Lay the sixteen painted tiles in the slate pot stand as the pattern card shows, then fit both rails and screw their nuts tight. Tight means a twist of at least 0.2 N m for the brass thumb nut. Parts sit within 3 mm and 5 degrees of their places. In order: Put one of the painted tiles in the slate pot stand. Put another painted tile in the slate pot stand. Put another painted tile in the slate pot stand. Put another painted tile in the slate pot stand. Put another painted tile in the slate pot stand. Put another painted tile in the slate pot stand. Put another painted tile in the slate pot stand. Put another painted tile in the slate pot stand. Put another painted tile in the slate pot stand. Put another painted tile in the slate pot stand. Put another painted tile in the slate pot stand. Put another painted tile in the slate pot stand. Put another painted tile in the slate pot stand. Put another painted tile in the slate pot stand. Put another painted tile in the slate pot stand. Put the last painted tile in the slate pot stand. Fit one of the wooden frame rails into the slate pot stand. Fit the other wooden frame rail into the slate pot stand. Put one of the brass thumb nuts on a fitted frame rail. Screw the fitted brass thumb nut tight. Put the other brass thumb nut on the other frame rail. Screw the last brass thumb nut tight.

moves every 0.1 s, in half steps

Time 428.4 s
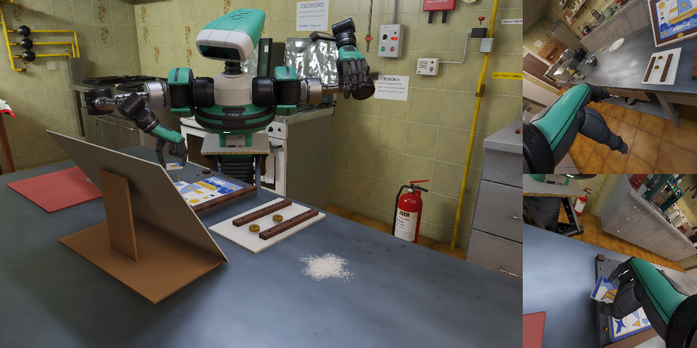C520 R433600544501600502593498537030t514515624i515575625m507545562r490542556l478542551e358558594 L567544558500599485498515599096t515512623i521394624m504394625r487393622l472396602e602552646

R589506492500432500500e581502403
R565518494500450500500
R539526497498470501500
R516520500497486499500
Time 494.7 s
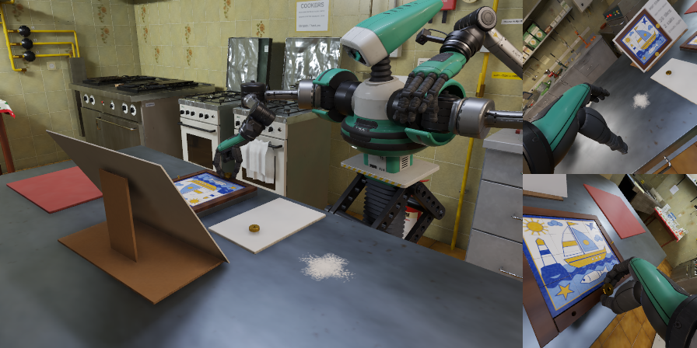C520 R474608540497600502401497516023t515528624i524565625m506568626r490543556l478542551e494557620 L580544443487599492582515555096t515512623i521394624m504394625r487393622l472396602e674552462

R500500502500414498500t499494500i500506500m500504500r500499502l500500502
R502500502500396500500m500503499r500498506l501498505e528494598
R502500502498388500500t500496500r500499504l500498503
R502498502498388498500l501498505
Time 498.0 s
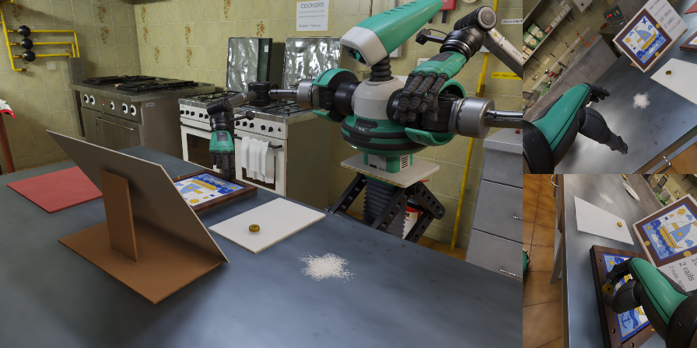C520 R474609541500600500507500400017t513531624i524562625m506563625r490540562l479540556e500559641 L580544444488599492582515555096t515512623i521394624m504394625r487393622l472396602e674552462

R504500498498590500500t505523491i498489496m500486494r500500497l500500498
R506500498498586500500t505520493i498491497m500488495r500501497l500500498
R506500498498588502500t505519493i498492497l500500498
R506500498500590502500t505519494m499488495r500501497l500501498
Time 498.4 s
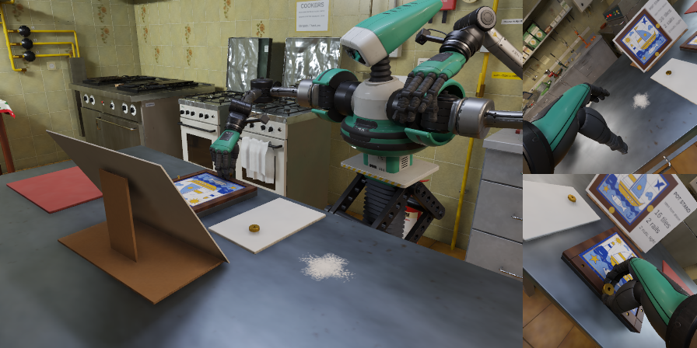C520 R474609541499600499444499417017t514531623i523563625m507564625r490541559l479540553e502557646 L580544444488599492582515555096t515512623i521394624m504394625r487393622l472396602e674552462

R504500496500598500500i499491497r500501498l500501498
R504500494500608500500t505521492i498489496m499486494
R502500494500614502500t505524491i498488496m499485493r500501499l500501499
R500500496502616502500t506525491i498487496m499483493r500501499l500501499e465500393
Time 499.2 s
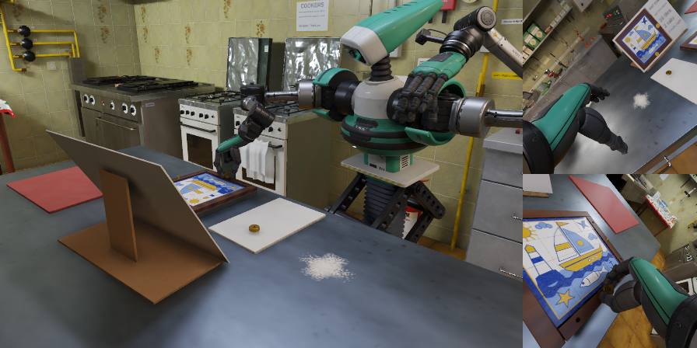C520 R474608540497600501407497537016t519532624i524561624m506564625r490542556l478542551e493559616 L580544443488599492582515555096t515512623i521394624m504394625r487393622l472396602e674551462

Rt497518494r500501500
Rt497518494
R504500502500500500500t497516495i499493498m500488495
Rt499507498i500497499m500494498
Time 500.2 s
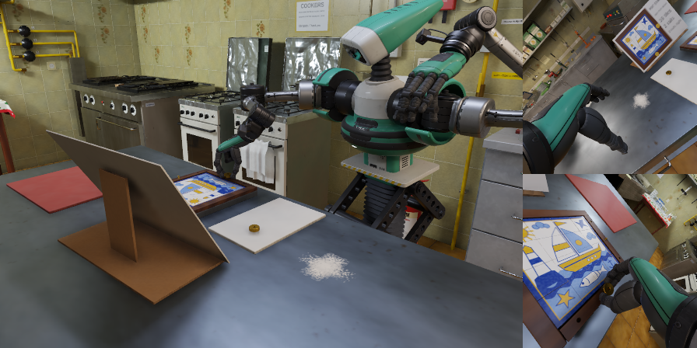C520 R474608540497600502407496538022t519530624i523566625m506568626r490542556l478542551e493559615 L580544443487599492582515555096t515512623i521394624m504394625r487393622l472396602e674551462

Rt496488500i500510500m501508499l500499503
Rt495488500i500506500m501504499r500499507l501498505
Rt496491500i500501500r500499505l500500503
Rt496494500m500499500r500499505l500501503
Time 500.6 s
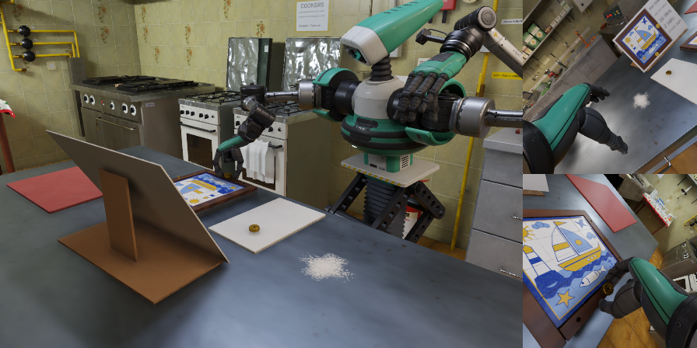C520 R474608540497600502407496538041t515518624i523574625m507574625r490541563l478540556e493559615 L580544443487599492582515555096t515512623i521394624m504394625r487393622l472396602e674551462

Rt497497500r500500502l500500502
Rt498499501r500500502
Rt500502501
Rt502505500m500499500l501500501
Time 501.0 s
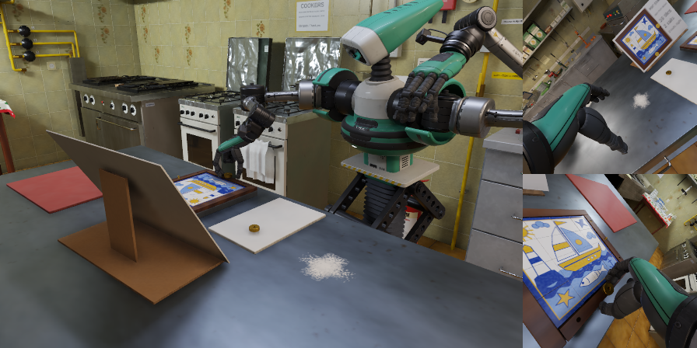C520 R474608540497600502407496538043t513516624i523573625m506574625r490540566l478540558e493559615 L580544443487599492582515555096t515512623i521394624m504394625r487393622l472396602e674551462

Rt502502500l501499502
R498498502500498500500t502502500m500501500
R496496504500496500500t502510498i500496499m500496499r500500499l500499500
R496496502500488500500t502522495i499490498m499491497r500500497l500500498
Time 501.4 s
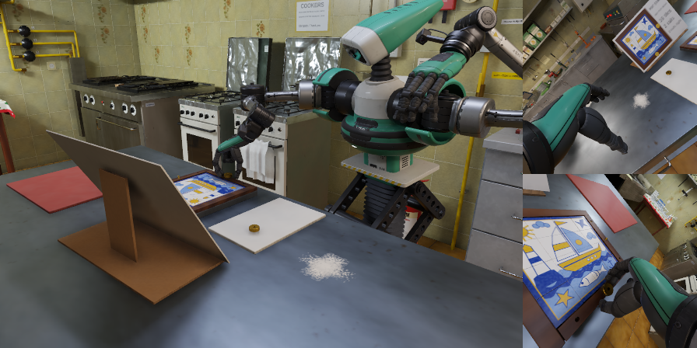C520 R474608541497600502407496536038t514520624i523572625m506573625r490540566l479539559e493559616 L580544443487599492582515555096t515512623i521394624m504394625r487393622l472396602e674551462

R498498502500478500500t504533490i499484496m499485495l501500497
R500500502500458500500t500494502i501503501m500503502r500500499l501500500e505490540
R498500502500436500500t499490503i501507502r500500502l500500502
R498500504500414498500t499488502i501508502m501508503l500500502
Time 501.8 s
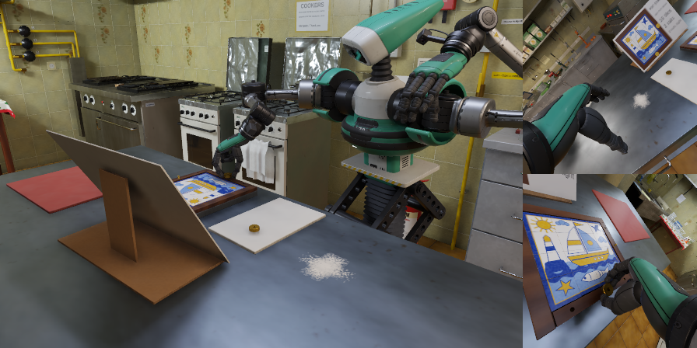C520 R474608541497600502400497506028t516526624i524569625m506570625r490540564l479539558e494557624 L581544443487599492582515555096t515512623i521394624m504394625r487393622l472396602e674551462

R500502504500396498500t499494501i500503501m500503501r500500502
R500500504498390500500t500499500i499500500m500500499e536496597
R502498502498390500500t500502500i500499500m500499500
R502498502498396498500
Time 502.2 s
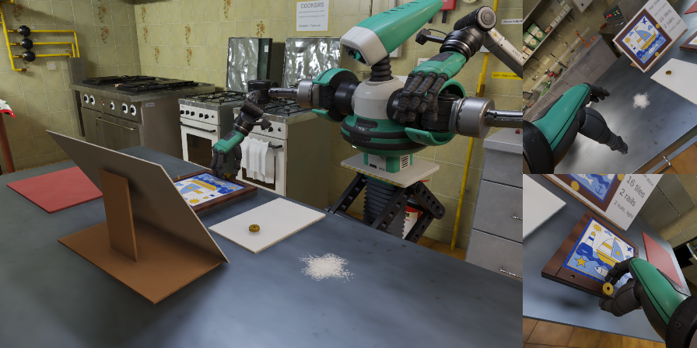C520 R474609541498600501425500434036t515521625i523572626m506572625r490540566l479539559e500557643 L580544444487599492582515555096t515512623i521394624m504394625r487393622l472396602e674551462

R498498502496404498500
R496498502496410500500
R496498502496412500500
R498498500498412500500
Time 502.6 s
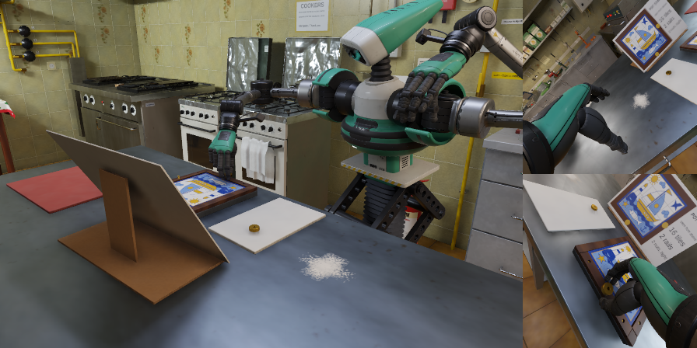C520 R474609542500600500484500401035t515522625i524571626m506572626r490540566l479539559e502558646 L580544444487599492582515555096t515512623i521394624m504394625r487393622l472396602e674551462

R498500500500404498500e477506454
R498500500500394498500
R498498498498386498500
R500500498500384498500
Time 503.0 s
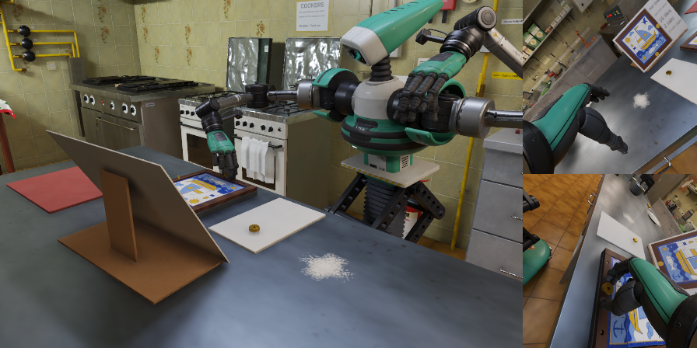C520 R473608542501600500557499418034t515522625i524571626m506572626r490540566l479539559e496561632 L580544444487599492582515555096t515512623i521394624m504394625r487393622l472396602e674551462

R500500498500392498500e475502390
R500500498500406498500
R500500500502434500500
R500500500502468500500
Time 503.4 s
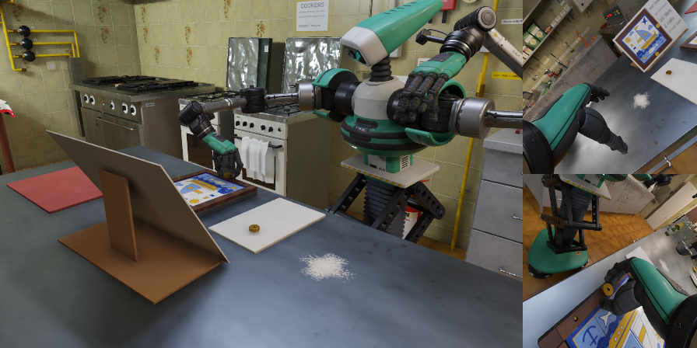C520 R473608541503600500595497468034t515522625i524571626m506572626r490540566l479539559e493561613 L580544443488599492582515555096t515512623i521394624m504394625r487393622l472396602e674552462

hold
hold
hold
hold
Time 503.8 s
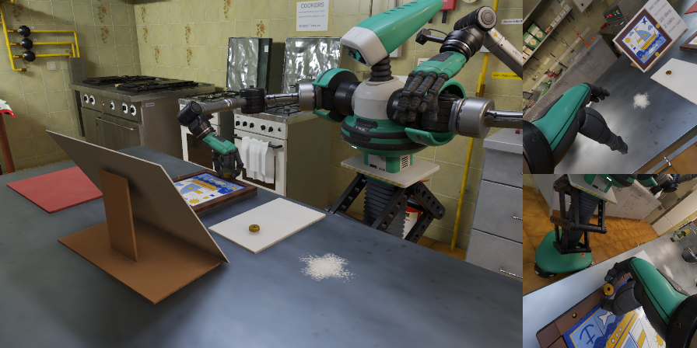C520 R473608541503600501597497476034t515523625i524571626m506572626r490540566l479539559e493561611 L580544444487599492582515555096t515512623i521394624m504394625r487393622l472396602e674552462

R502500500502504500500t500503500i500496500m500496500
R502500500502508500500t500505500i500494500m500494500
R502500500500516500500t500506500i500494500m500494500
R502500500500526500500t500505500i500494500m500494500
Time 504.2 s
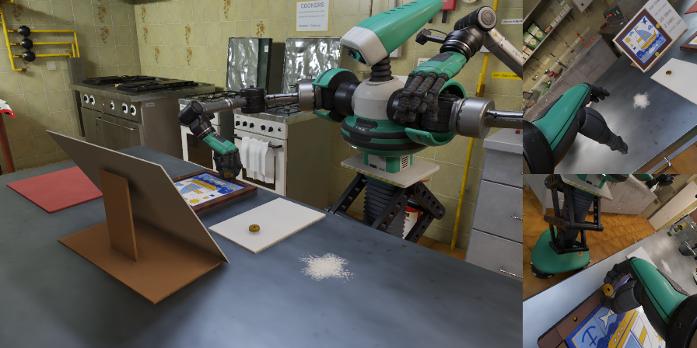C520 R474608541503600501594498467024t515527625i524566626m506566626r490540566l479539559e493561613 L580544443487599492582515555096t515512623i521394624m504394625r487393622l472396602e674552462

R502502502500548502500t500505500i500495500m500495500e505498552
R500502504500570502500t501507498i499496499m500496498
R502502504500592500500t503521493i498491497m499490495r500500498l500501498
R502502504498608500500t503517495i498493498m499491496r500500497l501500497e527492604
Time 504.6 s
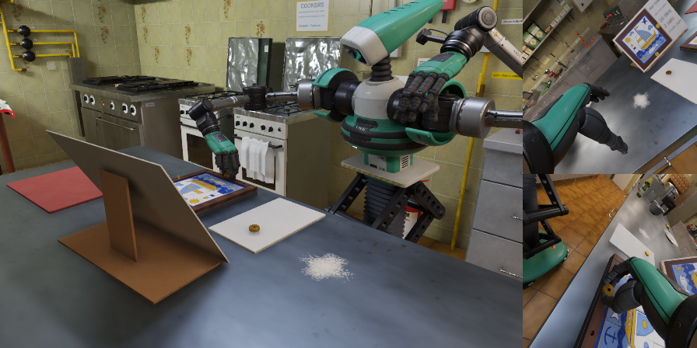C520 R474609541502600501562500421018t514530624i524562625m506564625r490540565l479539558e495561627 L580544443487599492582515555096t515512623i521394624m504394625r487393622l472396602e674551462

R502500502498610502500t503519494i499492497m499489496l501500497
R502500500498604502500t504524491i498488496m500486494r500500497l501500498
R502500500498598500500t503522492i498489496r500500497l500500498
R502500500498592500500t503524491i498488496m500485494l500500498
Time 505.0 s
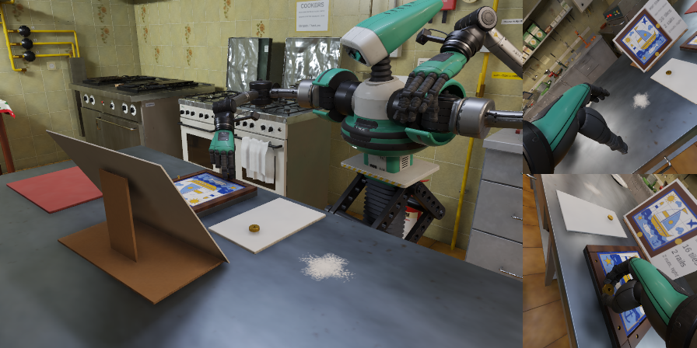C520 R474609541501600500491500400017t515531624i523562625m506565625r490540561l479539555e501558644 L580544443487599492582515555096t515512623i521394624m504394625r487393622l472396602e674552462

R502500500498588502500t503523492r500500497l500500498
R502500500500588502500
R502500498500590502500t503521492i498489496m499485494r500501497l500501498
R500500498500598502500t502519494i498490497m499487495
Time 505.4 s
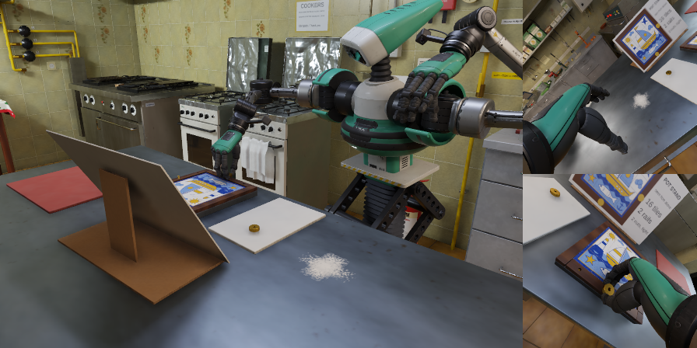C520 R474609541499600500438499422017t515531624i524562625m506565626r490540559l479540553e502558645 L580544443488599492582515555096t515512623i521394624m504394625r487393622l472396602e674552462

R500500498500608502500t502518494i498491497l500501498e470496438
R500500498500616502500t502517494r499501498
R498500498502616502500t502517495l500501499
R498500502502606500500t503516495i499492498m499487495r500501499e473504396
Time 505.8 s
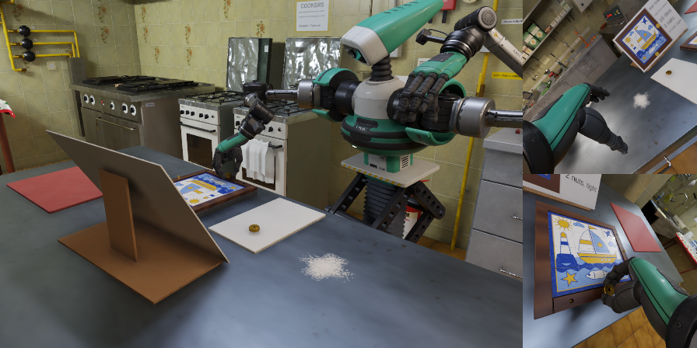C520 R474608540497600500400497492017t515531624i523561625m506565626r490541557l478541551e495558628 L580544443488599492582515555096t515512623i521394624m504394625r487393622l472396602e674551462

R498500504502592500500t502517495m499487495r500502499
R500500504504562500500l500501500
Rt500516495i499493498m500489495
R502500504502506500500t499513496i499495498m500490496
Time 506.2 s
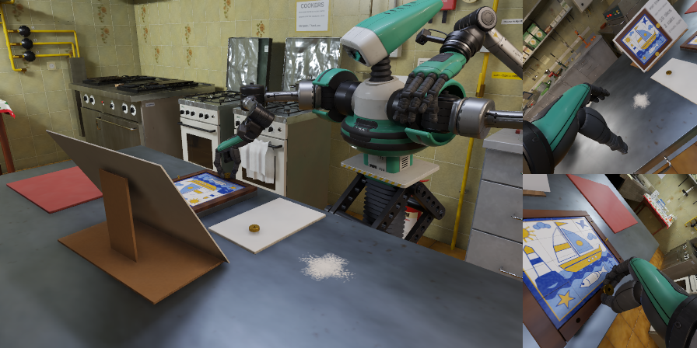C520 R474608540497600502407497537017t516531624i524561625m506564626r490543556l478542551e493559615 L580544443488599492582515555096t515512623i521394624m504394625r487393622l472396602e674552462

Rt499512496
Rt499511496m500491496
R502500502502496500500t499505499i499498500m500496499
R502500502500494500500t500500501i500500501m500501500
